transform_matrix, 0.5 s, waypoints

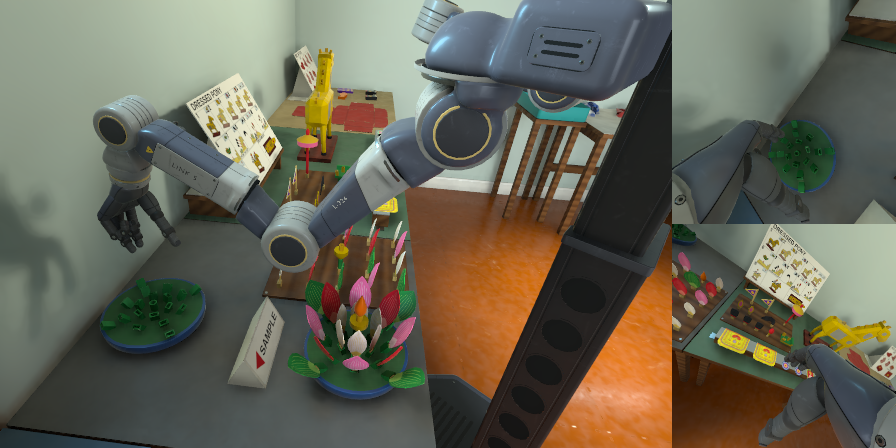R 362 -400 272, 0 0 -100, 91 42 0, 96, tips 15 -12 123, 21 106 124, 4 106 125, -13 107 122, -28 104 102. L 500 469 183, -35 -13 -93, -87 -32 38, 96, tips 15 12 123, 23 -106 124, 6 -106 125, -10 -40 66, -22 -39 60. Base. Camera -132 666 604, 57 -63 -53, -72 -69 5
right matrix: -0.422 0.906 0.002 0.362 0.906 0.422 -0.002 -0.400 -0.003 0.000 -1.000 0.272; gripper: 0.096; thumb: 0.015 -0.012 0.123; index: 0.021 0.106 0.124; middle: 0.004 0.106 0.125; ring: -0.013 0.107 0.122; little: -0.028 0.104 0.102
left matrix: 0.344 -0.871 -0.352 0.500 -0.939 -0.318 -0.131 0.469 0.002 0.375 -0.927 0.183; gripper: 0.096; thumb: 0.015 0.012 0.123; index: 0.023 -0.106 0.124; middle: 0.006 -0.106 0.125; ring: -0.010 -0.040 0.066; little: -0.022 -0.039 0.060
base: 0.000 0.000 0.000

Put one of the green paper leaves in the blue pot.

right matrix: -0.422 0.906 0.001 0.362 0.906 0.422 -0.004 -0.400 -0.004 0.000 -1.000 0.272
left matrix: 0.335 -0.875 -0.349 0.567 -0.942 -0.310 -0.128 0.515 0.004 0.372 -0.928 0.067; middle: 0.005 -0.106 0.125; ring: -0.010 -0.041 0.066; little: -0.021 -0.039 0.060
